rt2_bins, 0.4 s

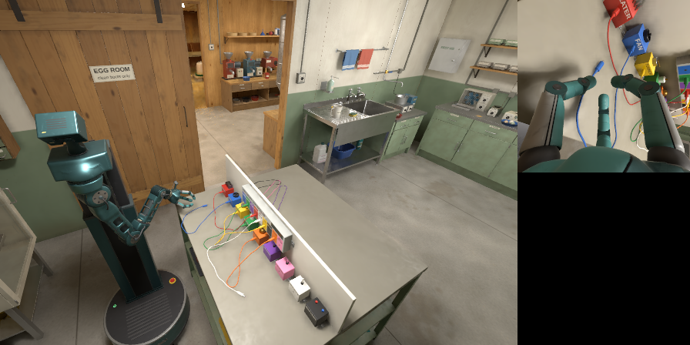R -93 431 934, 13 81 -57, 90 15 42, 27, tips 0 -22 152, 19 11 152, -19 11 152. Base. Camera 1108 208 1943, -71 42 -56, 49 87 3

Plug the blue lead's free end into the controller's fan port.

0 128 128 128 128 128 128 208 128 128 128 128 128 128 128 128 128 129 128 128
